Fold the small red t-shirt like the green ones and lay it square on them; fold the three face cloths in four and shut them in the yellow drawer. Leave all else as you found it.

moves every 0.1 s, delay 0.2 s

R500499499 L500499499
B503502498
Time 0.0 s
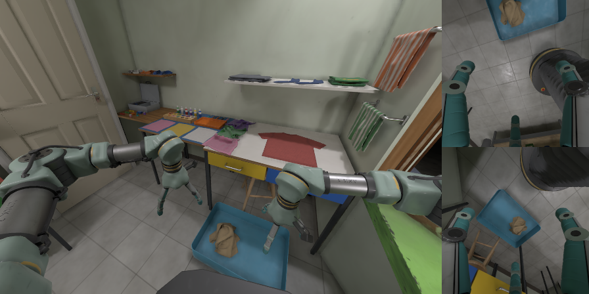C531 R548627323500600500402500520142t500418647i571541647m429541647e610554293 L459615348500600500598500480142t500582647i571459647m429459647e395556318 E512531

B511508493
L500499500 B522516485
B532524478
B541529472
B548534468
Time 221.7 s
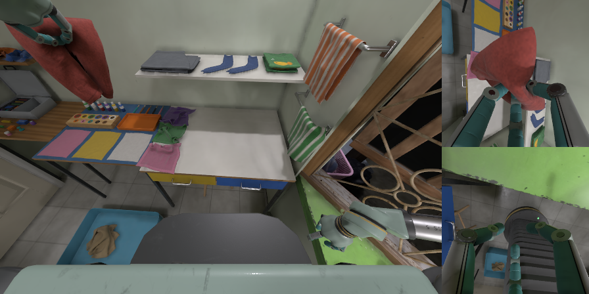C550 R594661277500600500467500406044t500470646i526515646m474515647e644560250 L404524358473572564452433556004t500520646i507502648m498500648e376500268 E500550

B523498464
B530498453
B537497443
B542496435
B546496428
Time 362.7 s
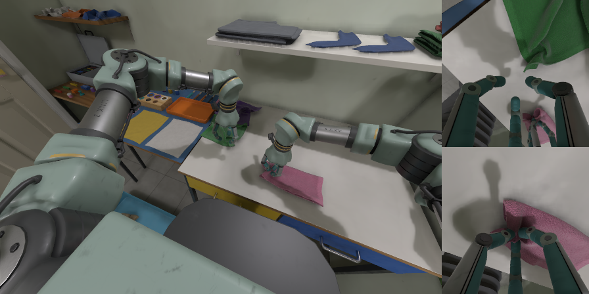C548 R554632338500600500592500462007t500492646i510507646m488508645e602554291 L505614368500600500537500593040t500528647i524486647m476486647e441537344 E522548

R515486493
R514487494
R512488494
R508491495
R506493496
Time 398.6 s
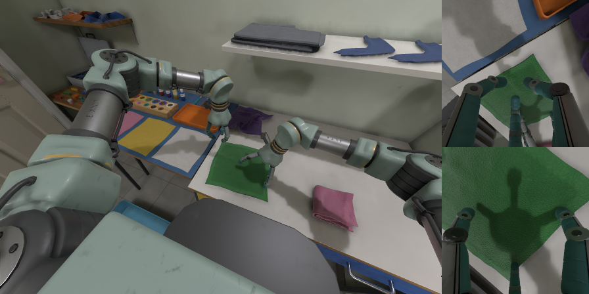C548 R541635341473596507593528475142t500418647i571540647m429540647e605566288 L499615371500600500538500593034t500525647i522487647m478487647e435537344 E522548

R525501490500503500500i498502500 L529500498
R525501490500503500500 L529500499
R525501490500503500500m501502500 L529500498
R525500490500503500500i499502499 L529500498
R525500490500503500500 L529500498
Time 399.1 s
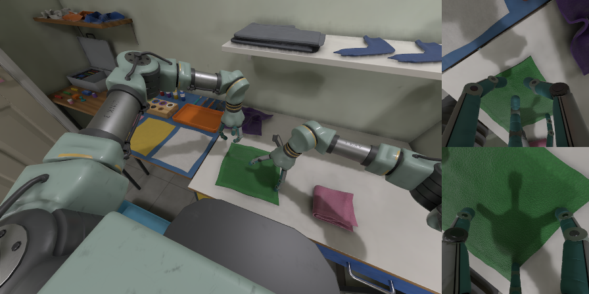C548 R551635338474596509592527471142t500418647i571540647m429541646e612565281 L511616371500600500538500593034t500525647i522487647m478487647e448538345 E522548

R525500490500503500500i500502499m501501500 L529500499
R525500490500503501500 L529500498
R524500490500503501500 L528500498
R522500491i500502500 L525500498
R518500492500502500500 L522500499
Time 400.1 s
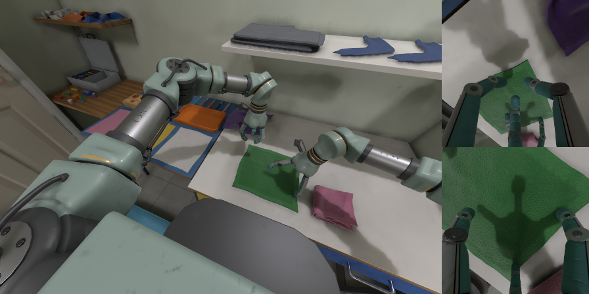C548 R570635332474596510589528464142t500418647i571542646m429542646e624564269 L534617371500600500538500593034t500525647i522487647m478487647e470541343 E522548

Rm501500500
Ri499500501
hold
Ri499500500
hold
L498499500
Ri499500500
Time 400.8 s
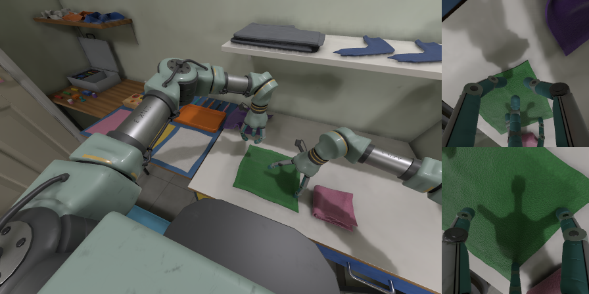C548 R570635332475596511589528464142t500418647i571541647m429541647e624564269 L534617371500600500538500593034t500525647i522487647m478487647e471541343 E522548

hold
hold
R500494499t500505500i495497500m504498500 L500500499t500501500m499500500
R500487499t500512500i489494500m511494500 L501501499500501500500
R500481500i490494500 L501503500
R501480501t500509499i491494499m509494499 L501503501500502500500
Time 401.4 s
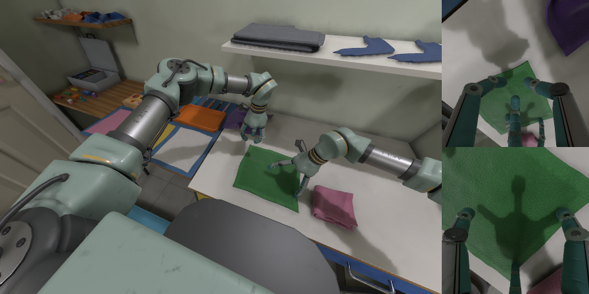C548 R570634332475596510589527464142t500419647i571541647m429541647e624564268 L534617371500600500538500593034t500525647i522487647m478487647e471541343 E522548

R502483502t500506500i491494500m509495500 L501504501500502500500
R503486502500502500500t500506500i490494500m510494500 L502504500500502500500
R504490503499506499500t500506500i489494500m511494500 L501504500
R504492504498511498500t500507500i490494500m510494500 L501503500
R504495505497514498500t500507500i490494500m510494500 L500503500
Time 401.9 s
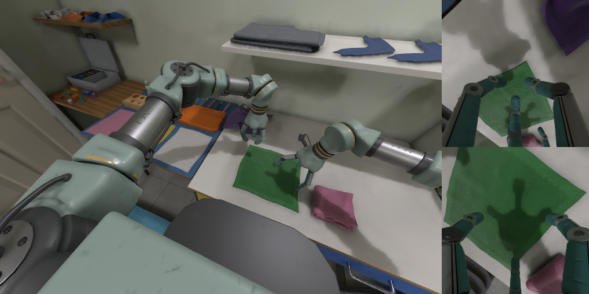C548 R571627333474596511589528463112t500433647i555531647m445531647e625560268 L535619372500600500540500592035t500526647i522487647m478487647e472543343 E522548

R504497505497515498500t500508500i489494500m510494500 L501503499
R504498505497514498500t500508500i489494500m510494500 L500503499
R503498505497514498500t500509500i489494500m510494500 L501503499
R503499506497514498500t500509500i490494500m510494500 L500503500
R504499506497515498500t500509500i489494500m511494500 L501503500
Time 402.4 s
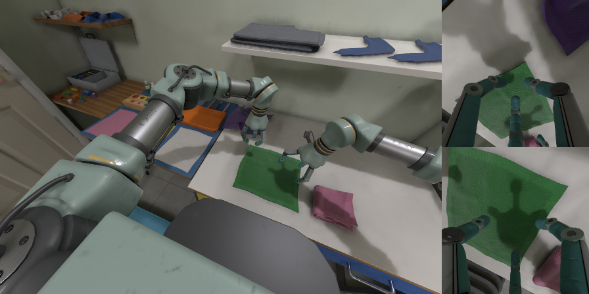C548 R574626335479597511580524445082t500445647i539523647m460523647e624558270 L536621372500600500540500591035t500526647i522487647m478487647e474544343 E522548

R504499506497515498500t500511500i489494500m511494500 L501503500
R504498506497514498500t500512500i495498500m506497500 L501503499
R504498506498514498500t500513500i495497500m505497500 L500503499
R504498505498514498500t500513500m503498500 L500503499
R504498505498515498500t500503499i495497499m505497499 L500503499
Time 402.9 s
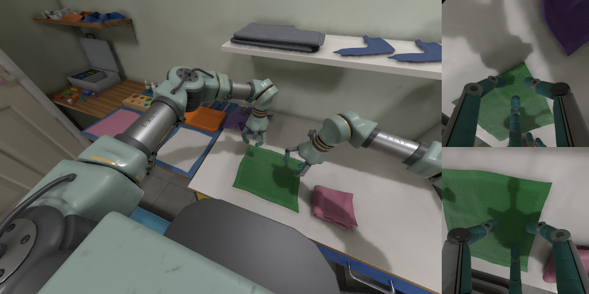C548 R576626338484598511566518427050t500460647i525515647m474515647e622558272 L537623372500600500540500591035t500526647i522487647m478487647e475546343 E522548

R504498506497515498500t500509497i487492495m513492495 L501503499
R504498506497515499500t500504499i497498499m503498499 L501503499
R504499506497514499500t500511497i491495496m509495496 L500503499
R504498505497514498500t500500501i507504502m494504502 L500503499
R504498505497514498500m494504502 L500503500
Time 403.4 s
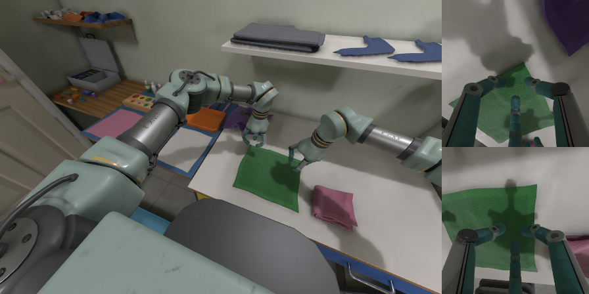C548 R578625341489599509548513413026t500474645i516509644m484509644e620557275 L538625372500600500540500592035t500526647i522487647m478487647e476547342 E522548

R504498506497515498500 L501503500
R504499506497515498500 L501503500
R504499505497514498500 L501503499
R504499505498514498500 L501503499
R504498505498514498500 L500503499
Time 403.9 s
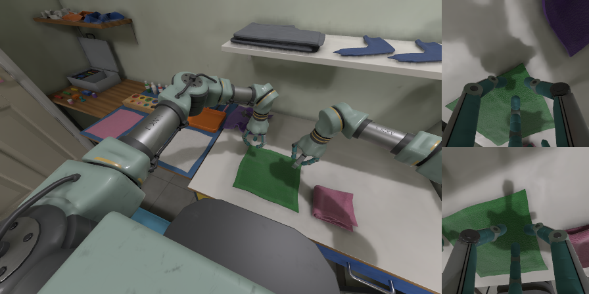C548 R581625344494600506526508404035t500474646i522513646m478513646e617557278 L538627373500600500540500592035t500526647i522487647m478487647e477549342 E522548

R504498506498515498500 L500503499
R504498506497515498500 L500503499
R504499506497514498500 L501503499
R504501506497514498500 L501503499
R504503505498514498500 L500503499
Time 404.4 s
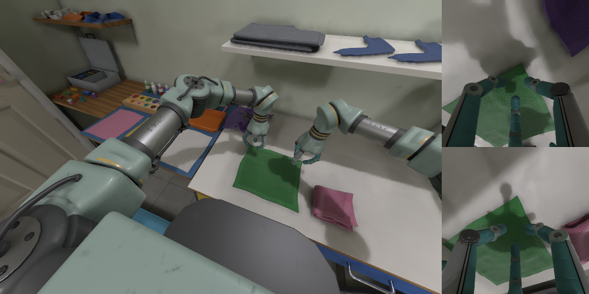C548 R583625347498600503504503400036t500474646i522513646m478513646e614556281 L539629373500600500540500591035t500526647i522487647m478487647e478550342 E522548

R503505504498515499500 L499504499
R503508504499515500500 L499504499
R502510505500515500500 L499505499
R502512505500514500500 L499505499
R502511504501513499500 L499505499
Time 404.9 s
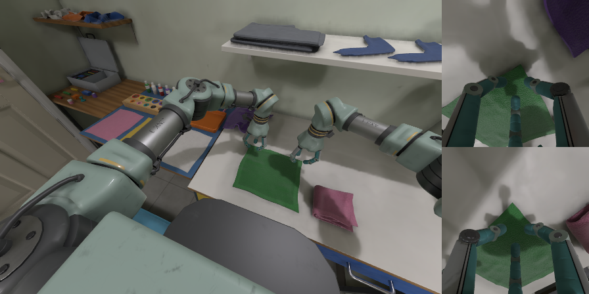C548 R585627349500600500481500402036t500474646i522513646m478513646e610557284 L539631373500600500540500592035t500526647i522487647m478487647e479552341 E522548

R502510503500511500500 L499503498
R501507502500509500500 L499502498
R501504501500506500500 L499501498
hold
hold
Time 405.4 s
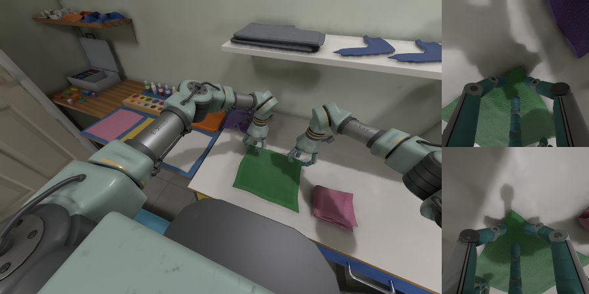C548 R586633352500600500462500408036t500474646i522513646m478513646e608562285 L540634373500600500540500591035t500526647i522487647m478487647e479554341 E522548

hold
hold
hold
R499498499
R498498499
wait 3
R499500499 L499500499
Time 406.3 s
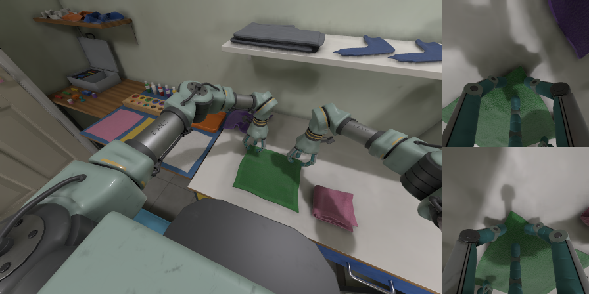C548 R586634352500600500460500408036t500474646i522513646m478513646e608562286 L539634373500600500540500592035t500526647i522487647m478487647e479554341 E522548

R499502499 L499502499
R500505499 L499505499
R500506498 L499506499
R499507498 L499506499
R499506499 L499505498
R499504499 L499503498
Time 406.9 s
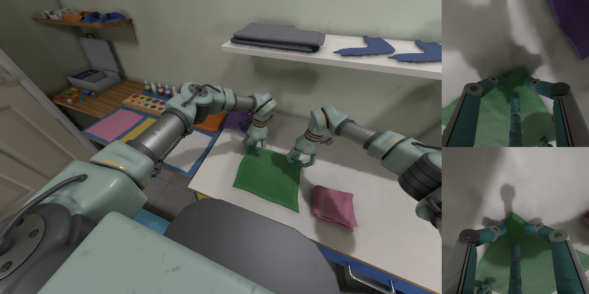C548 R586635352500600500460500409036t500474646i522513646m478513646e607563286 L540636373500600500540500592035t500526647i522487647m478487647e480555341 E522548

R499502499 L499502498
Rt500503499i496497499m505497499 Li501499500m500499500
Rt500507498i491495497m509495497 Lt500501500m499499500
Rt500508497i490494496m510494496 L499502499
R500500499t500505499i493496498m507496498
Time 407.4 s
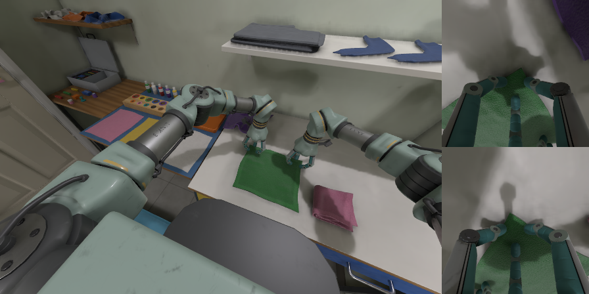C548 R586637352500600500460500408035t500474646i522513646m478513646e607565286 L540637373500600500540500592035t500525647i522488647m478488647e480556341 E522548

Ri499499500m502499500
Rt500499502i502501502m498501502 L498502498
Ri503502502
Rt500500501i500500501m499500501 Lt500497501i497501501m502501501
Rt500508497i491495496m509495496 Lt500496500i496502500m503502500
Rt500515493i482490490m518490490 Lt500495500m504502500
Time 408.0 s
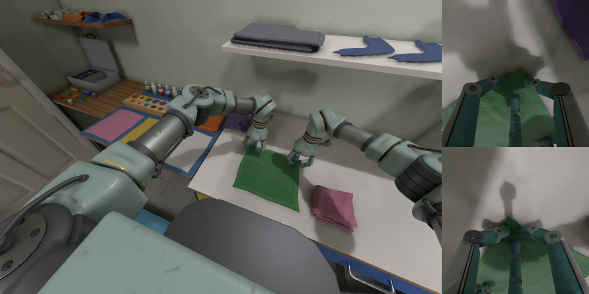C548 R586638352500600500460500408019t500481645i515508644m486508644e607565286 L540637373500600500540500591035t500526646i522487646m478487646e480556341 E522548

Rt500518491i479488486m521488486 Lt500494500i495503500m504502500
Rt500514493i483491489m517490488 Lm504502500
Rm517491489 Lt500495500i496502500m504502500
Lt500495500i496502500m505503500
Ri483491489 Lt500495500i496502500m505503500
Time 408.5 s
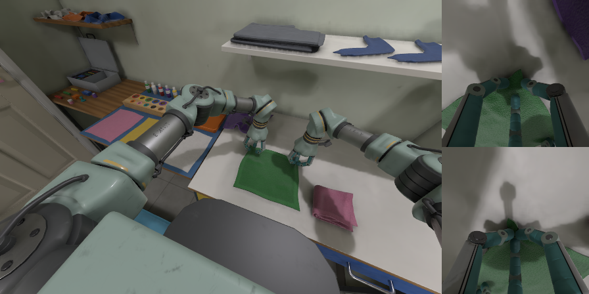C548 R586638352500600500460500408003t500489642i508504641m492504642e607565286 L540637373500600500540500591025t500519647i518490647m480489647e480556341 E522548

Rt500513493m518490488 Lt500495500i496502500m501500499
Lt500495500i496502500
Lt500495500i496503500
Ri482490488 Lt500494500i496503500
Rm519490487 Lt500494500i496503500
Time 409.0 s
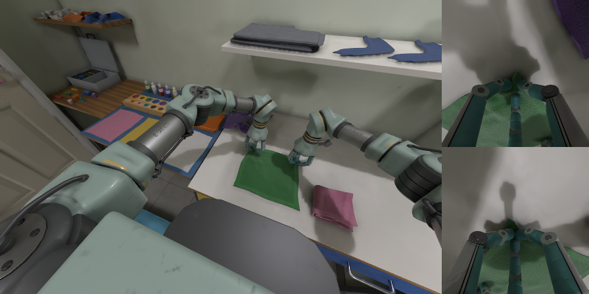C548 R586638352500600500460500408003t500489643i508504642m492504643e607565286 L540637373500600500540500591016t500513647i512492646m481490647e480556341 E522548

Rt500514493 Lt500496499i496503500m500499500
Lt500499499i495504500
Rt500514492i482490487
Rt500514492i481490487m520489486 Lt500493497i494505496m506504498
Lt500484492i484510488m516510492
Lt500477487i476515480m525514485
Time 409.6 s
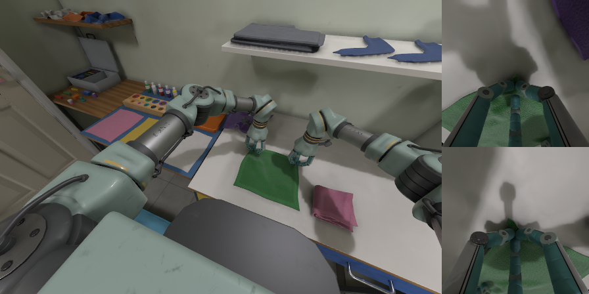C548 R586638352500600500460500408003t500490643i508504643m492504643e607565286 L540637373500600500540500592012t500509647i508494648m480488647e480556341 E522548

Rt500515492 Lt500477486i475517479m524514485
Lm521512486
hold
Rt500515491i481489486
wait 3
R499496498 L497499497
R498493496 L497495495
R497488494 L496490493
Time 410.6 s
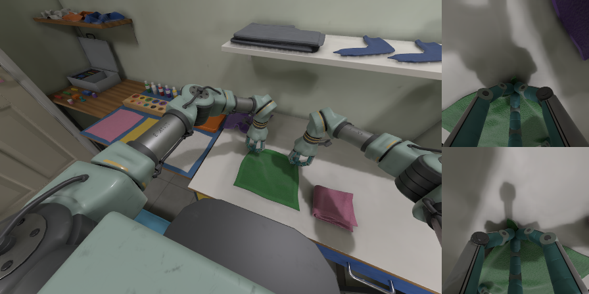C548 R586638352500600500460500408003t500490644i508504643m492505643e607565286 L540637373500600500540500591004t500506646i504492646m487492644e480556341 E522548

R496485493 L495486493
R495483493 L495484493
R496485493e502498499 L495485494
R497489495e501501498 L497489494
R498493496e500502499 L498492496
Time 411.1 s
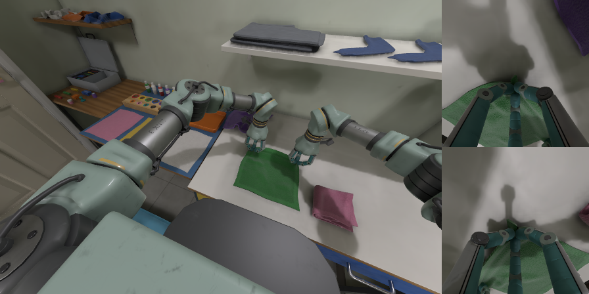C548 R585633350500600500460500408003t500490644i508504643m492505643e609562284 L539633371500600500540500591004t500506646i504492646m487492644e477553342 E522548

R498496498e498500501
Re497499503
R499498499
hold
hold
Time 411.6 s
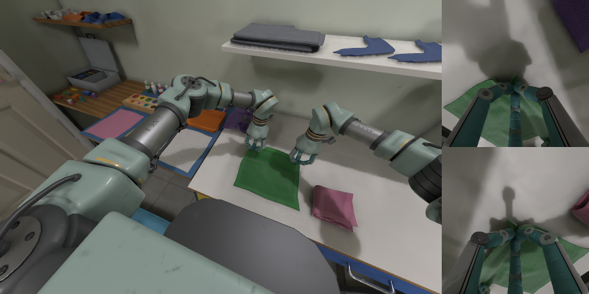C548 R584630349500600500460500409003t500490644i508504643m492505643e610561284 L538631369500600500540500592004t500506646i504492646m487492644e476551342 E522548

hold
R498495496501500500500 L497495495501500499500
R496491492502500499500 L496491491502500499500
R494486487503500499500 L494486487503500499500
R493484484503499498500 L493484483503499499500
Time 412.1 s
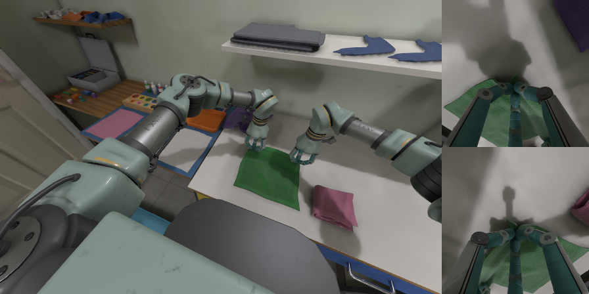C548 R584629348500600500460500408003t500490644i508504643m492505643e610561283 L538630369500600500540500592004t500506646i504492646m487492644e475550342 E522548

R492484481504499498500 L491483481504499498500
R491485480504499498500 L491485480504499498500
R491487479505500498500 L490487479505500498500e485487502
R491489478505500498500 L490490477505500498500e487486501
R491492476505500498500 L490492477505500498500e487489501
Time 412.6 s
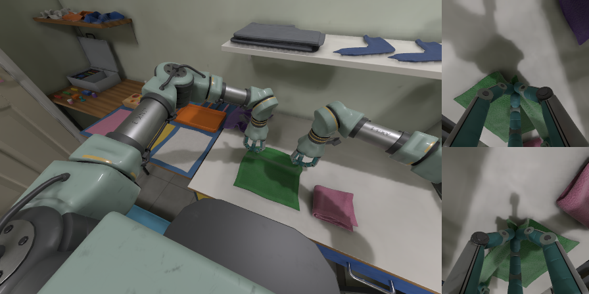C548 R581623341503600507461507408003t500490644i508504643m492504643e616558279 L535623362503600506539493592004t500506646i504492646m487492644e468544344 E522548

R490494476505500498500 L490494476505500498500
R490496476506500498500 L490496476506500498500
R490499476506500497500 L490499476506500497500
R490502476506500497500 L489502476506500497500
R490504476506500497500 L489504476506500497500
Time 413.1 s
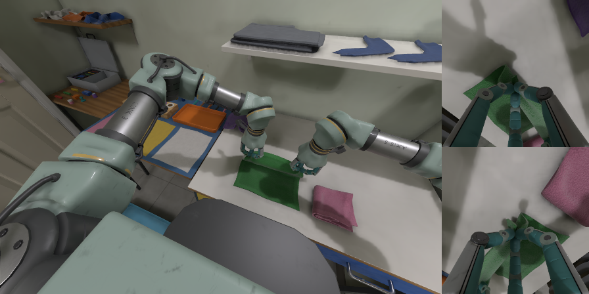C548 R577621331506599516461517409003t500490644i508504643m492504643e622557273 L531621351506599516539483591004t500506646i504492646m487493644e462539345 E522548

R490506477507500498500 L490506477507500497500
R490508477507500498500 L490508478507500497500
R491511478506500498500 L491510478506500498500
R492512480505500497500 L491512479505500498500
R493512482505500497500 L492513482505500498500
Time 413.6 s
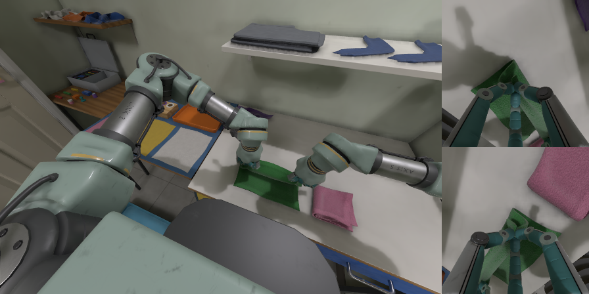C548 R572624321510596526462528412003t500490644i508504643m492504643e625559268 L527624342511596526538472588004t500506646i504492646m487493644e459539345 E522548

R493511485504500498500 L493511485505500498500
R494508489503500499500 L495508489
R496505492502500499500 L496505492502500499500
R498502495 L497503495
hold
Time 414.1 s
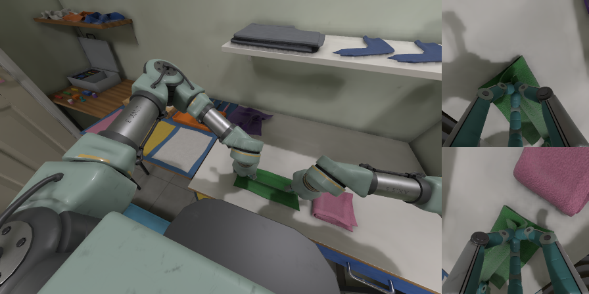C548 R570629315513594532463535414003t500490644i508504643m492504643e625564267 L524629335513594532537465586004t500506646i504492646m487493643e461543345 E522548

L499499499
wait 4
R499500499 L499500499
R499502498 L498502498
R499504497 L498504497500500501500
R499504497499500500500 L498504497499500501500
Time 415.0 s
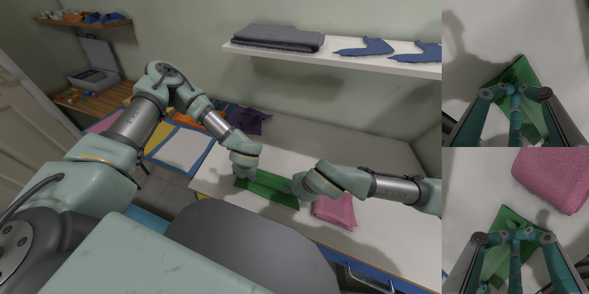C548 R570630314513593533463536414003t500490644i508504643m492504643e625564267 L524630334514593533537464586004t500506646i504492646m487493643e461544345 E522548

R499504497 L498504497
R498504497 L498504497
hold
R499501498 L499501498
L499500499
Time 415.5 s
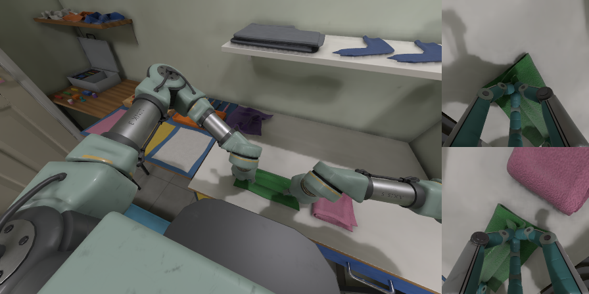C548 R569632313513594532463535414003t500490644i508504643m492504643e625566267 L523632333513594532537466586004t500506646i504492646m487493644e461545345 E522548

hold
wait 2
R499498498499500501500t500512493i484491489m517491489 L498498499499500500500t500483489i482516484m516509490
R500498497498500501500t500498498i499500497m502500497 L497498498498500501500t500501496i499506494m503502497
R500497497497500501500t500481502i517510503m484510503 L497497497497500501500t500517499i519494500m487493502
R500497497497500501500t500476502i523514503m478514503 L497497497497500501500t500528500i527490501m482488503
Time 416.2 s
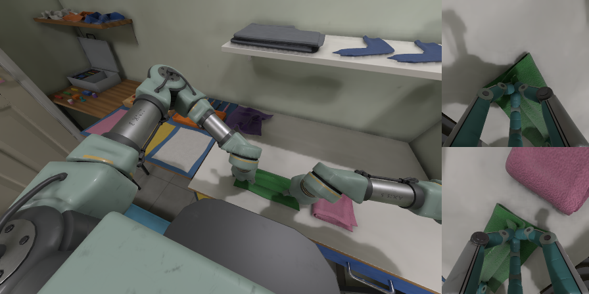C548 R569633313513594532463534414003t500490644i508504643m492504643e625566267 L523633333513594532537466586004t500506646i504492646m487493644e461546345 E522548

R499497497t500476503i523514504m477514504 L498496498498500501500t500529501i528487503m480487504
R499497496498500501500t500488501i513508502m487508502 L498497498498500501500t500517501i516492502m489493502e499496500
R499497496498500501500t500496500m495503500 L498497497498500501500i506497501
R500496496497500501500 L497497497497500501500t500500501
R500496497497500501500t500501500 L497496497497500501500t500499500
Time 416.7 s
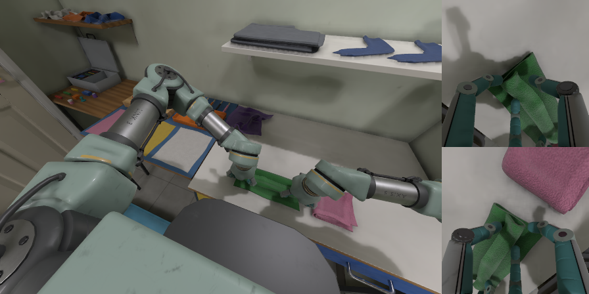C548 R569632311511595528462530412054t500464646i530517646m470517647e626566266 L522632332511595528538470588055t500536646i531482646m469482646e460545345 E522548

R500497497 L497496498
R499497497498500501500 L497497498498500501500
R499497496498500501500 L497497498498500501500
L498498498
L499498499499500500500
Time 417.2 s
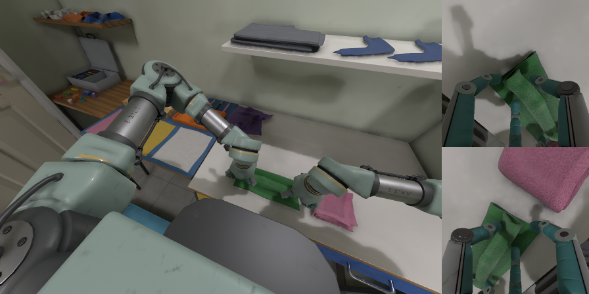C548 R570631310510597524462526411056t500464646i531518647m469518646e626565266 L521631331510597524538474589056t500536646i532482647m469482647e459543346 E522548

L499499499
hold
hold
R500498501497500501500t500491500i507504500m492504500 L499498500498500501500t500509500i507496499m493496500
R501496502495500502500t500486500i512507500m488507500 L499497501496500502500t500514500i512493499m488493500
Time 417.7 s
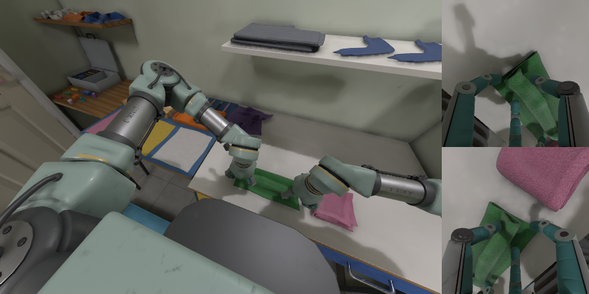C548 R569630309509597523462525411056t500464646i531518647m469518646e626565265 L521631331509597522538476589056t500536646i532482647m469482647e459543346 E522548

R501494504492500503500 L499495502493500503500
R502494504491499504500 L500494502490500504500i507496500
R502494505489499504500m497502500 L500493502489500504500
R502493505489500505500 L500493503489500504500
R501493505489500505500 L500493503489500504500
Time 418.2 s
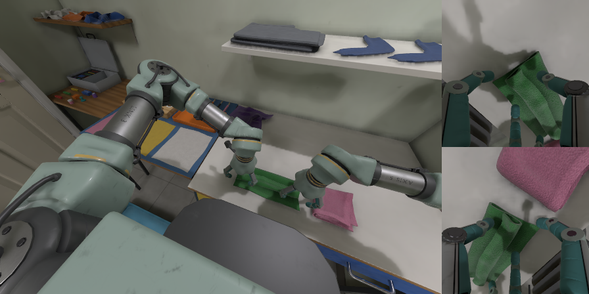C548 R570629311505599513461514409082t500451646i542524647m458524646e626563266 L521629331505599513539486591082t500549646i543476646m458476647e457543346 E522548

R502493505489500505500 L500493503489500505500
R502494505489500504500 L499494503488500505500
R502494505489500504500 L499495502489500505500
R501498504491500503500 L499499502491500503500
R501503503494500502500 L499503501494500502500
